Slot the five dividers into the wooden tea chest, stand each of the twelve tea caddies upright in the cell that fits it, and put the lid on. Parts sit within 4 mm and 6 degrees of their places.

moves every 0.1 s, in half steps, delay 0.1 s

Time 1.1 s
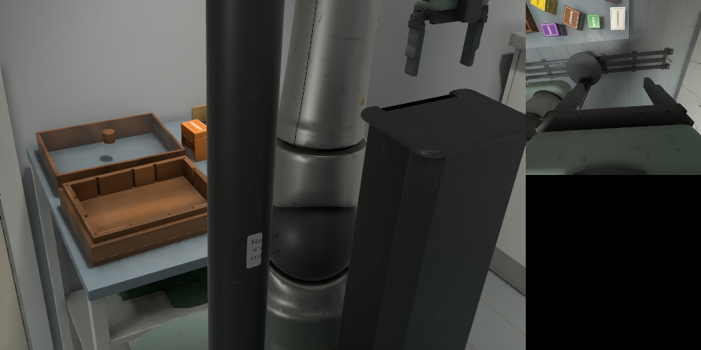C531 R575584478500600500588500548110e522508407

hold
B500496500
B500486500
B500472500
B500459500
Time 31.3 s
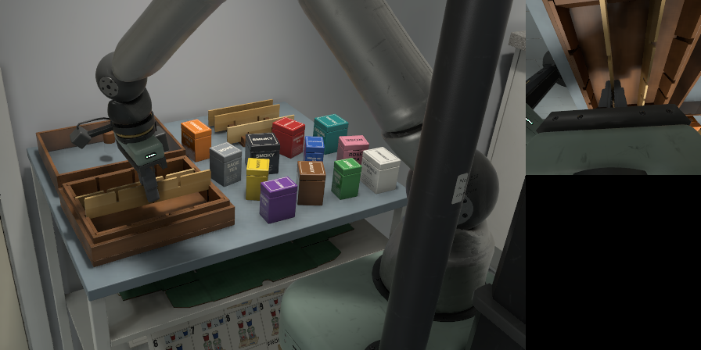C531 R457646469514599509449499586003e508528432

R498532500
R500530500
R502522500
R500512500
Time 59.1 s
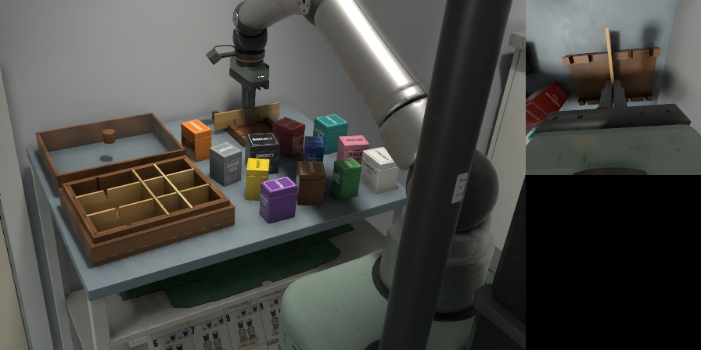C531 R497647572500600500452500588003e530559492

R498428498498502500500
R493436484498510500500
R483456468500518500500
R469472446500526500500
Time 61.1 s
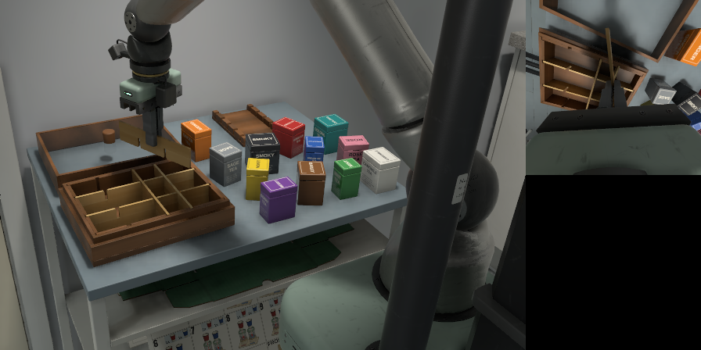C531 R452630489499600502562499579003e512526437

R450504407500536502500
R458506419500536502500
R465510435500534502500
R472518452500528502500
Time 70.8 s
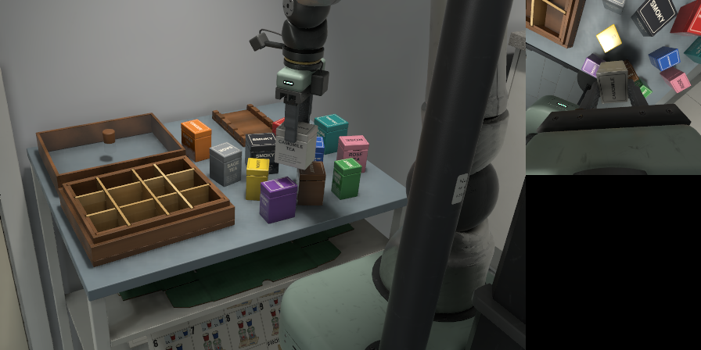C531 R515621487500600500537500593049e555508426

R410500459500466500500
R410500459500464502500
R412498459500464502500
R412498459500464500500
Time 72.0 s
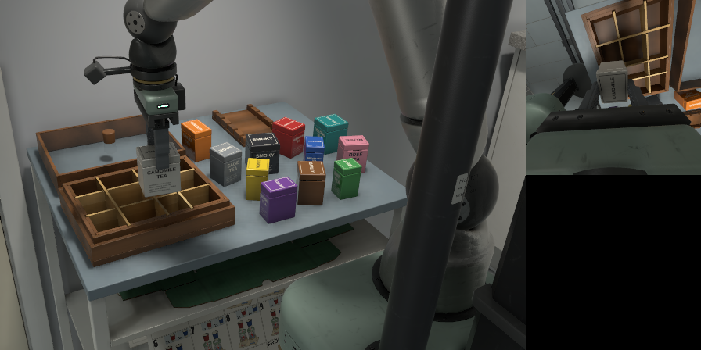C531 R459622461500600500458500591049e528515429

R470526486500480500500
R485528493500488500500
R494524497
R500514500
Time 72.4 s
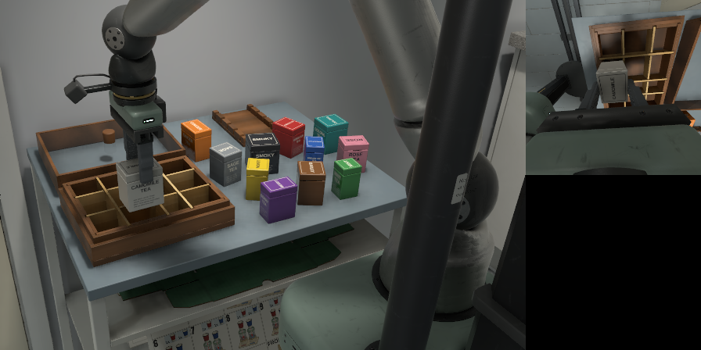C531 R454628459500600500449500586049e523518430

hold
hold
hold
R500510500
R500522500500500502500
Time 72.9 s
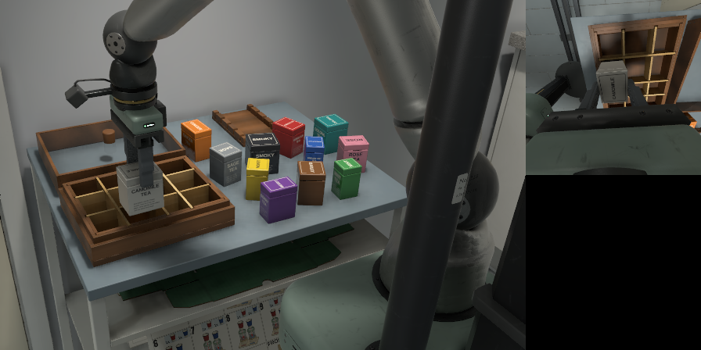C531 R454629459500600500449500586049e522518430

R500532500
R500536500
R500540500
R500538500
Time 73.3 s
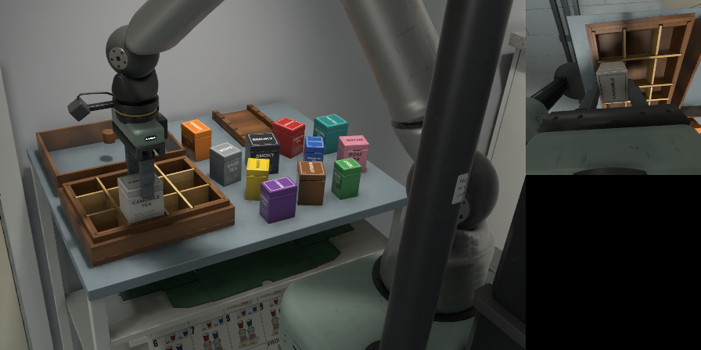C531 R454636459499600500449500586049e519521432

R500528500
R502516500500500500510
R500506500
hold
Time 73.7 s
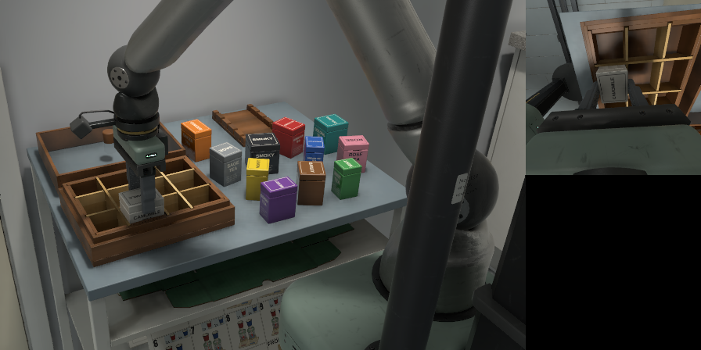C531 R454641459499600500449500586059e517522433

hold
hold
hold
R500480500
R504462501500502500500
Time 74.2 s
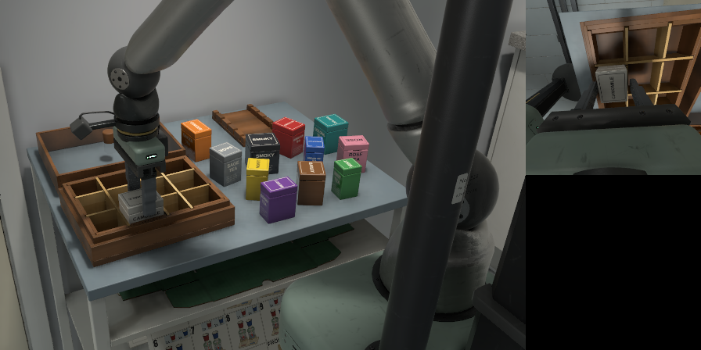C531 R454641459499600499449500586059e517522433

R514464511500508500500
R528478524500512500500
R550488538500518500500
R568494551500524498500
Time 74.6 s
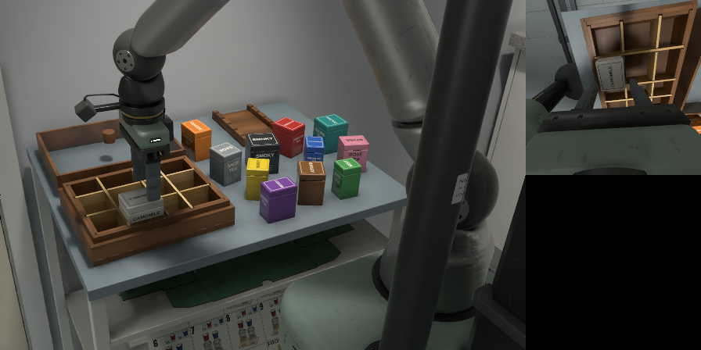C531 R459634463499600500455500589059e524518432

R578498561500526498500
R582500564500524500500e533488508
R586500565500524500500e529490507
R586502565500526498500
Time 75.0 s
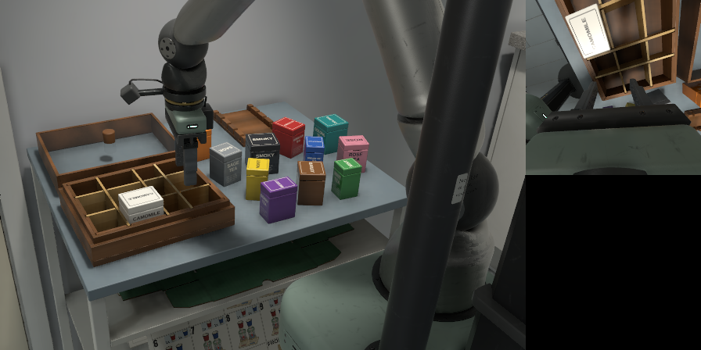C531 R476634476499600500473500596059e531515434

R586506565500526498500
R582506562500524500500
R573508556500524500500
R561510546500524498500
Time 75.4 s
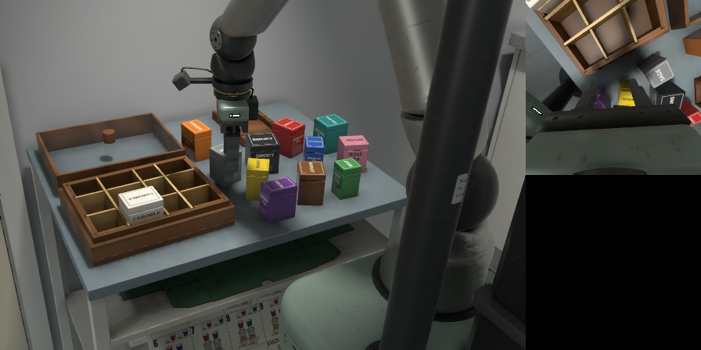C531 R495635490499600500492500600059e536514439

R545514533500520498500
R529514522500516500500
R514508513
hold
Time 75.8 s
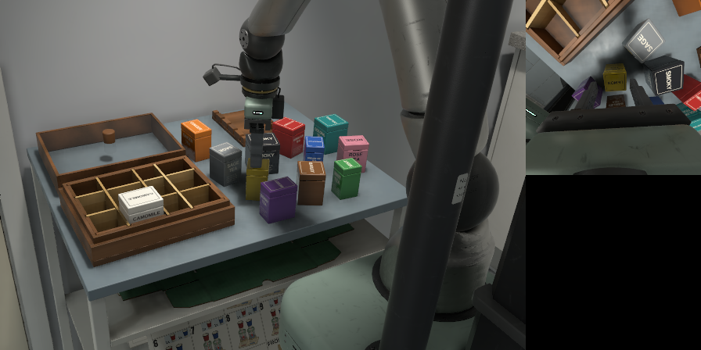C531 R503638496500600500506500600059e536515442

hold
hold
R500518500
R500534498
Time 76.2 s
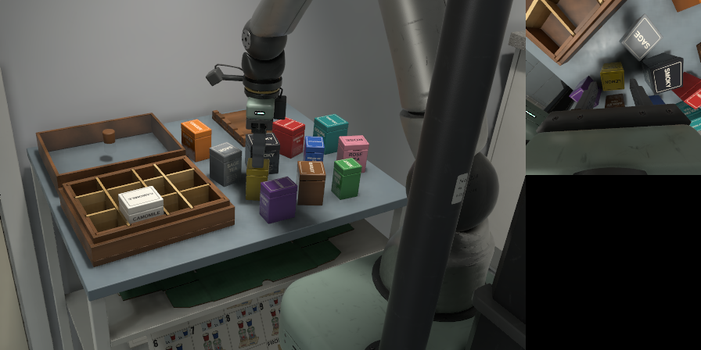C531 R504639497500600500506500600059e536516442

R500532500
R500522500500498500500
R500514500
hold
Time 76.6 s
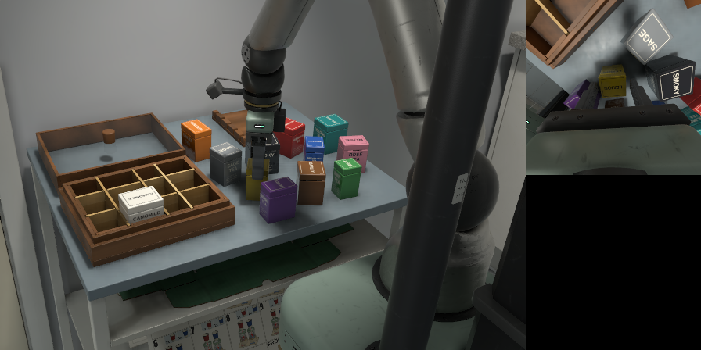C531 R504645497500600500505500600059e533518445

R500502500
R500500500500500500475
R500500500
hold
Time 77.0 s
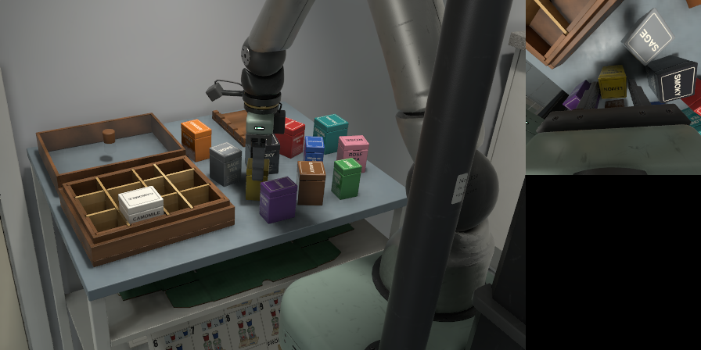C531 R504645497500600500505500600045e533518445

hold
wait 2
R500478500
R500452500
R500424500
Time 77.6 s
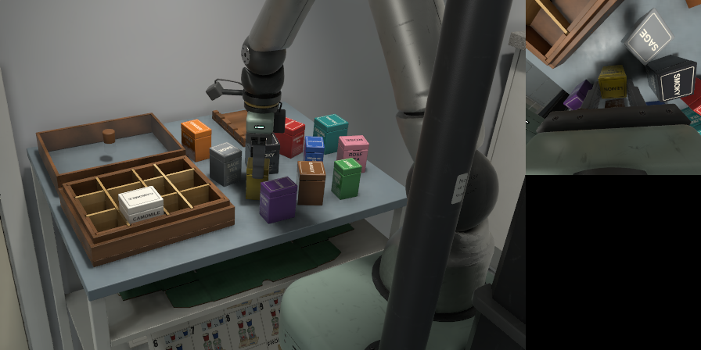C531 R504642497500600500505500600045e536516443

R496412499500502498500
R485424495500508498500
R467446492500516500500
R444464485500524500500
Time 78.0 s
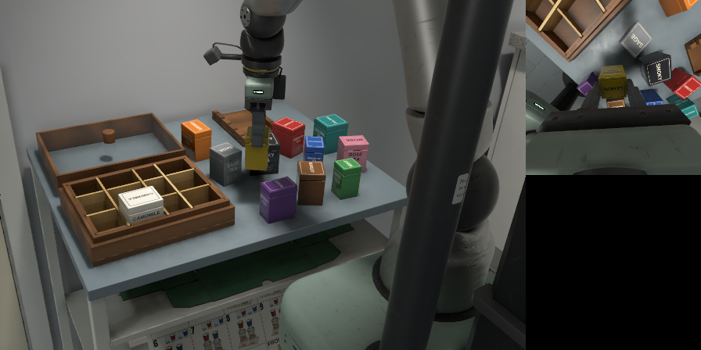C531 R501625496500600500510500600045e542512435

R424476480500528500500
R411484477500530500500
R405488476500532502500e452514493
R403490474500532502500
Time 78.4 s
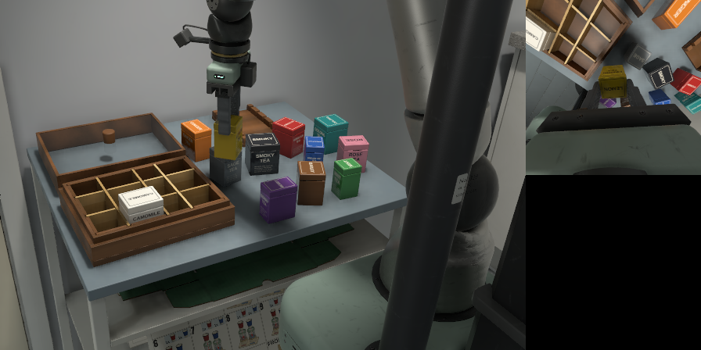C531 R484620492501600500531500595045e534514434

R403492474500532500500
R403494474500532500500
R403496474500530502500
R403498474500530502500
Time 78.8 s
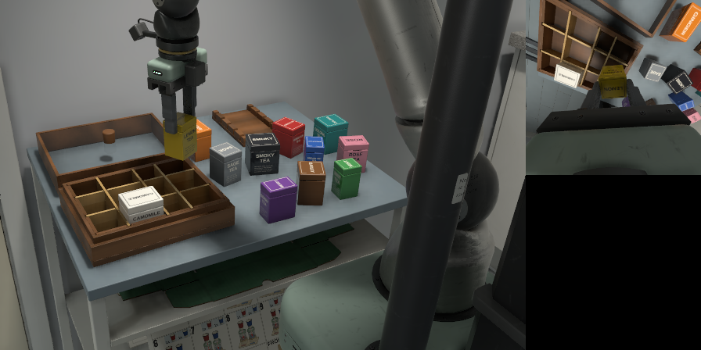C531 R462618486500600500553500585045e522519433

R405498476500532500500
R403500474500532500500
R405502474500532502500
R417504478500530502500
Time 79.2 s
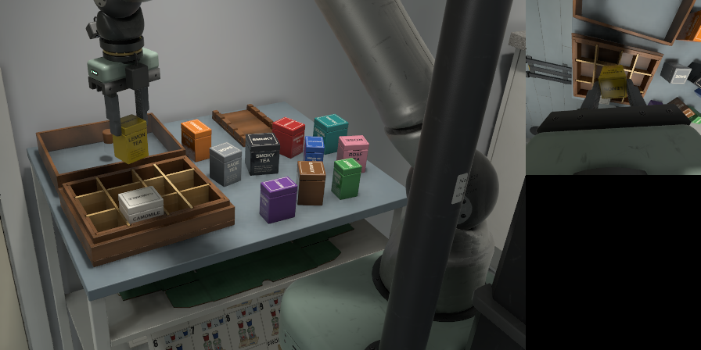C531 R441618480501600500572500569045e509527433

R432508483500530502500
R452518487502526500500
R467528490500518500500
R485540495
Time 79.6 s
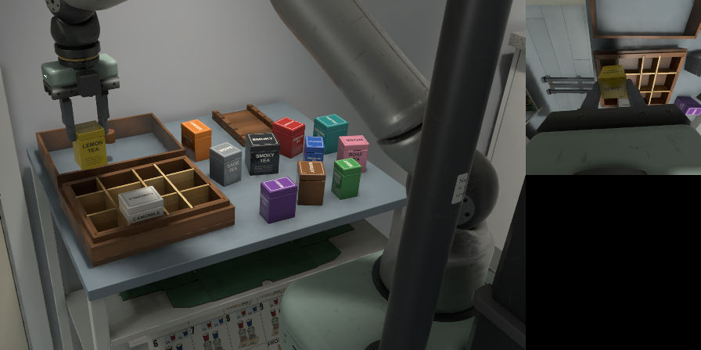C531 R428621477500600500585500553045e500535432

R496548501500502502500
R500532500
hold
hold
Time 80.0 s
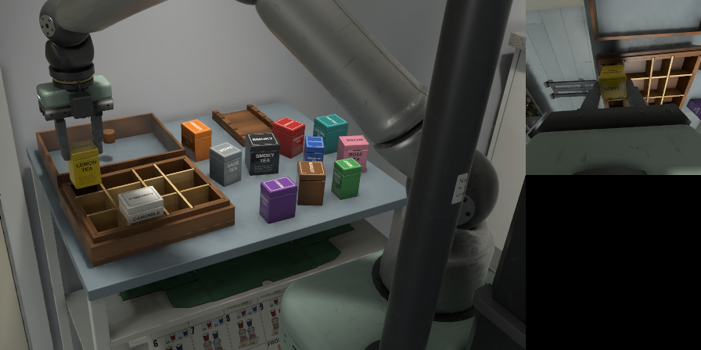C531 R426629476500600500586500551045e498537433

hold
R500510500e493506493
R500522502502500500500e489508492
R500532500
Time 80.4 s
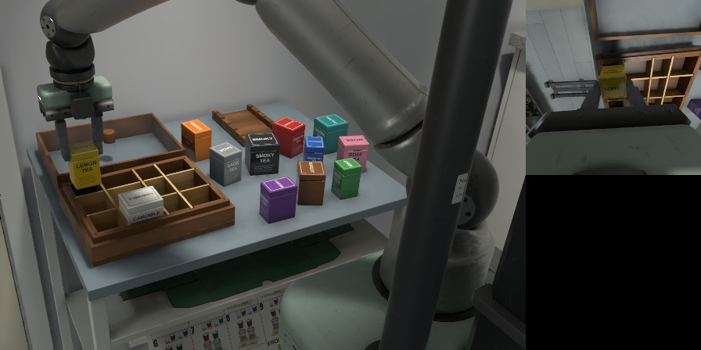C531 R427630476500600500586500551045e497537432

R500536500
R500540500
R500538500
R500528500
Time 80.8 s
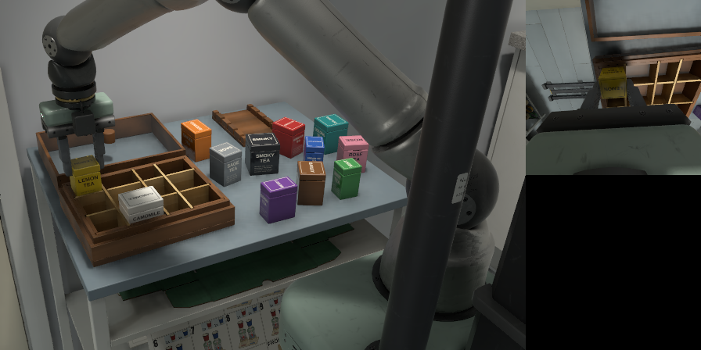C531 R426638476500600501586500551045e495540432

R500518500500500500510
hold
hold
hold
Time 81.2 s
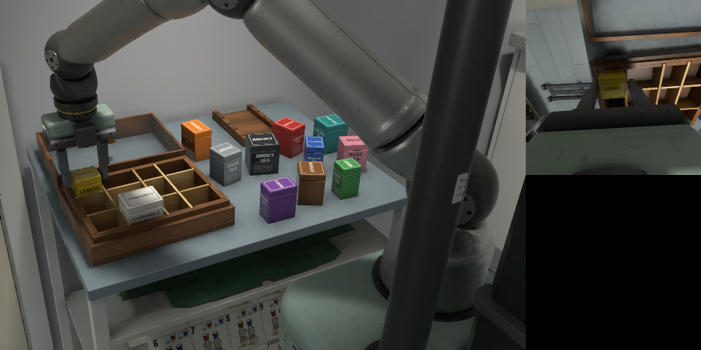C531 R426641477500600501586500551055e494541433

hold
hold
R500480500
R502464502
R512466514
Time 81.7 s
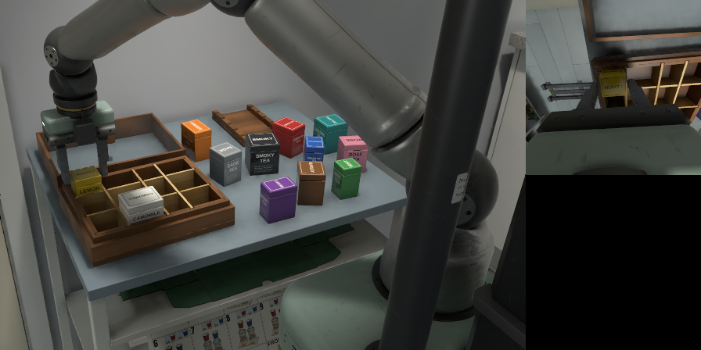C531 R427637477499600501586500551055e496539432

R521478530
R537486552500498498500
R550492568
R558498580500498500500
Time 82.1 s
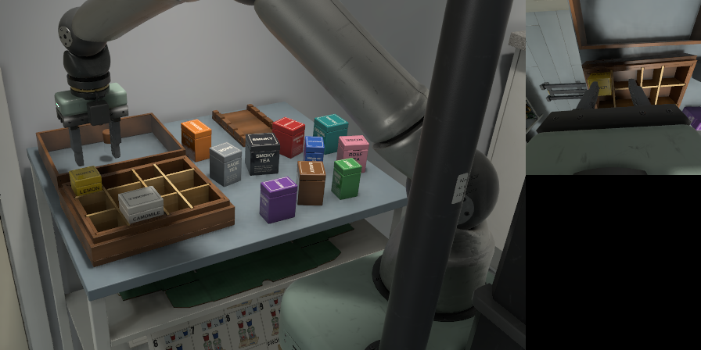C531 R434634487500600501586499552055e499537437

R561500587500496500500
R563500587
R563502587498498500500
R563502587
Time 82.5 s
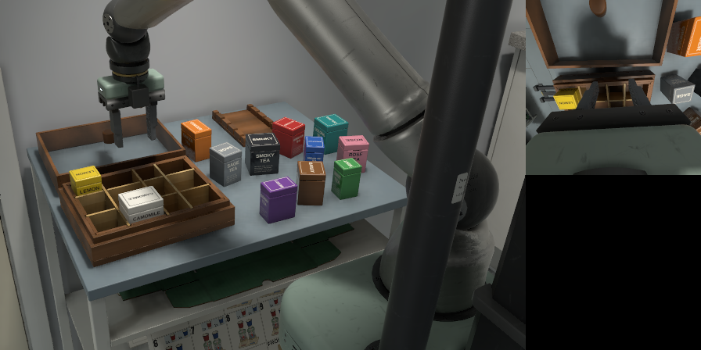C531 R448634506500600500584500554055e505536447

R563506587500498500500
R563506587500496500500e514512543
R562506585
R553508575500498500500
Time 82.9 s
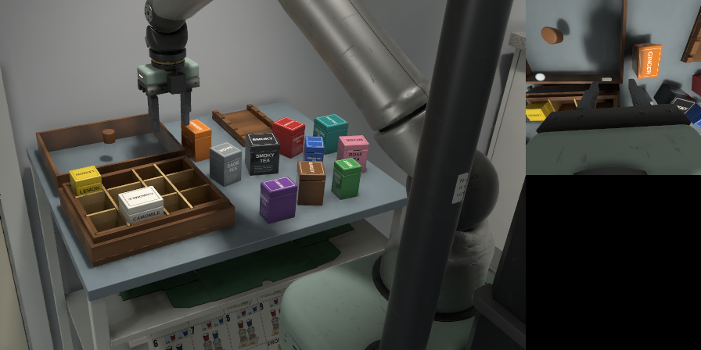C531 R462635525500600500583500555055e508538457

R546510561500498500500
R532512545
R521514530502498500500
R510508514
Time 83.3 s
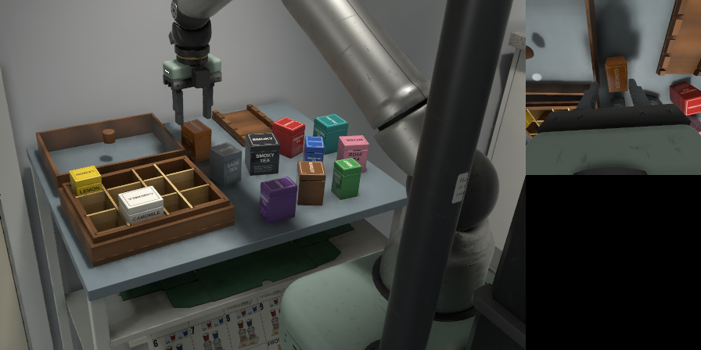C531 R470638536500600500582500557055e511541464

hold
R500500500
hold
R500504500
R500518500
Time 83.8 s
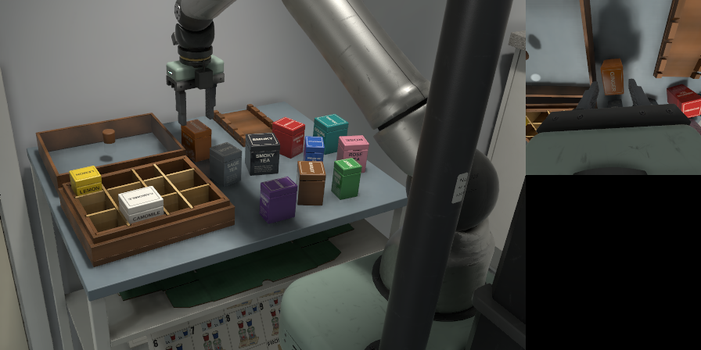C531 R470638536500600500582500557055e511542465

R500530498
R500530498
R498522500
R498514500
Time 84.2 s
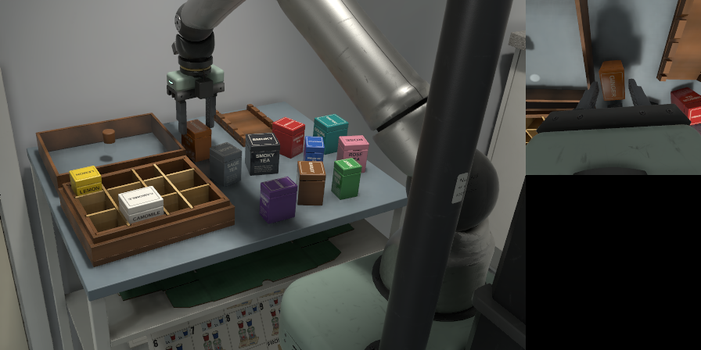C531 R470644536500600500582500557055e510544466

hold
R500502500
R500502500500500498475
hold
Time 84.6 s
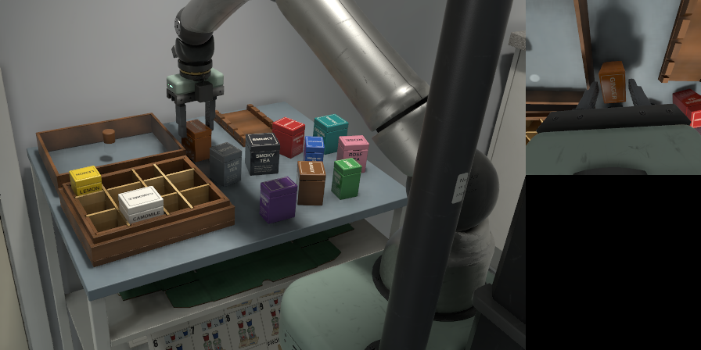C531 R470645536500600500582500557051e509544466

hold
hold
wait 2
R500476500
R500450500
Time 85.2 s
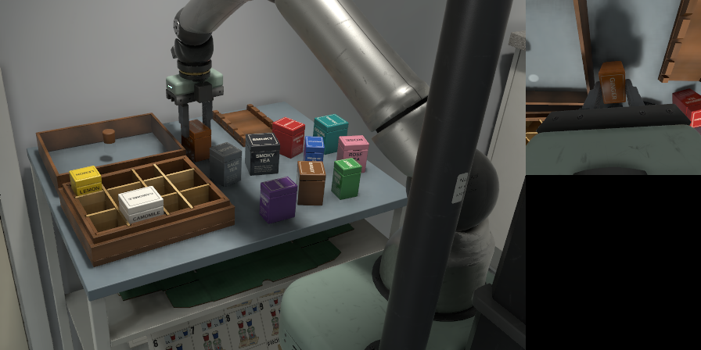C531 R470645536501600500582499557041e509544466

R500424500
R500412500500498500500
R497424493498492500500
R491448484498482500500
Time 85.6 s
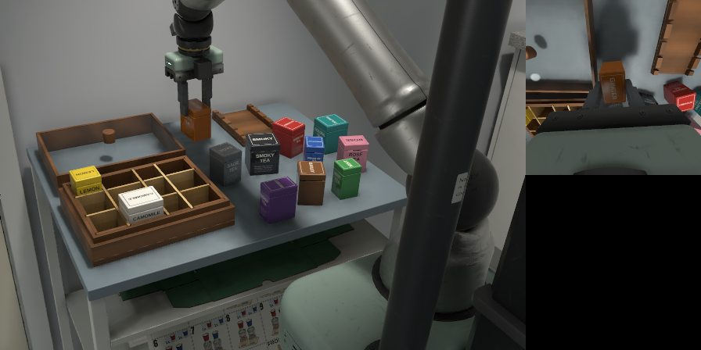C531 R470628536500600500581499558041e513538462

R484468475500474500500
R478476463500468500500
R475484457500466500500
R474490454500464500500
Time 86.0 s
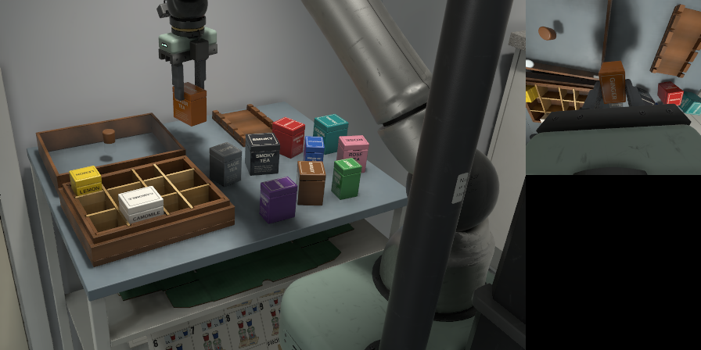C531 R466621529500600500568500574041e515533458

R472490454500464500500
R472492454500466500500
R472494454500466500500
R474496454500466500500
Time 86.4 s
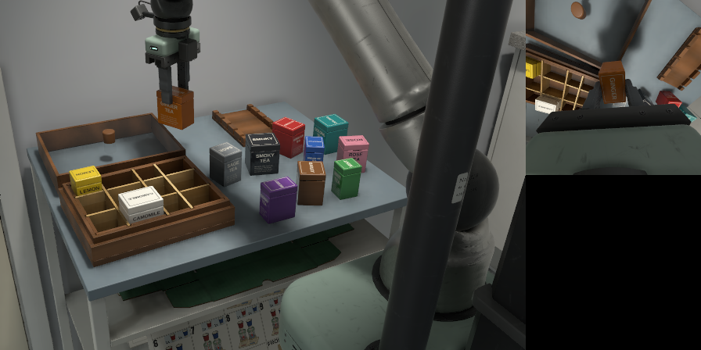C531 R460619519500600500546499589041e515530453

R474496454500464500500
R474496453498464500500
R474498454498466500500
R472498456500466500500e494496479
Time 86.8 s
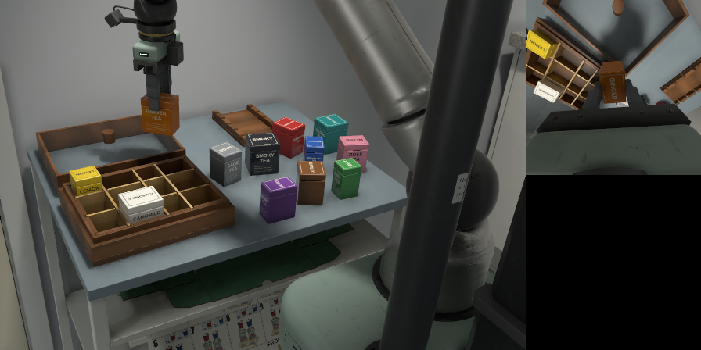C531 R454619509500600500520500598041e515529450

R472498454500466500500
R472498452500466500500
R474500454500466500500
R474502454500464500500
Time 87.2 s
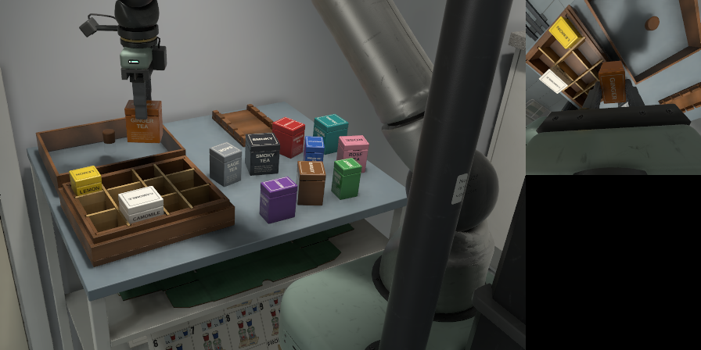C531 R448618499500600500493500600041e514528446

R474504456500464500500
R474506454500466500500
R477508459500466500500
R482510468500466500500
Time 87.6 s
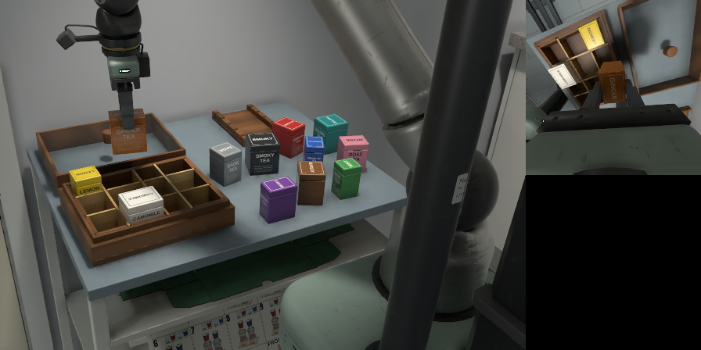C531 R442619489500600501467500594041e513528444

R486512477500472500500
R491514484500480500500
R495510493
hold
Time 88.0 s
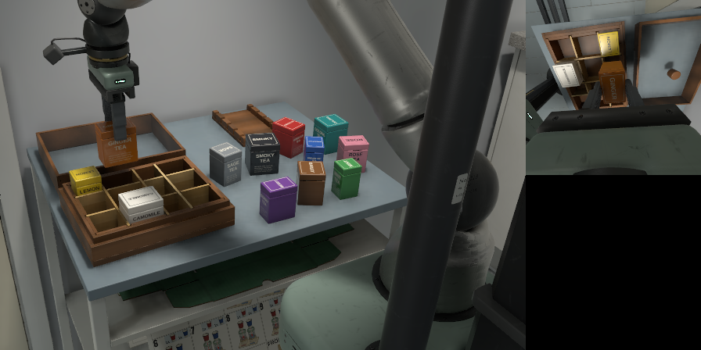C531 R439622484500600501450500586041e512528444

hold
R500498500500498500500
hold
hold
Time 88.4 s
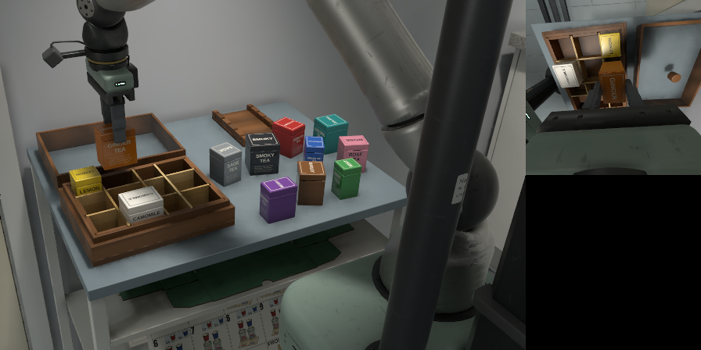C531 R439622484500600501449500586041e512528444

R502518500
R500534500498502502500
R500540500
R500538500
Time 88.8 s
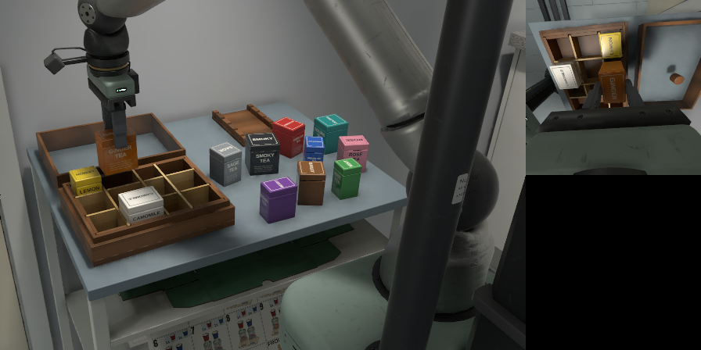C531 R439627485500600500450500586041e511530445

R500540498
R500540500
R500540500
R500540500
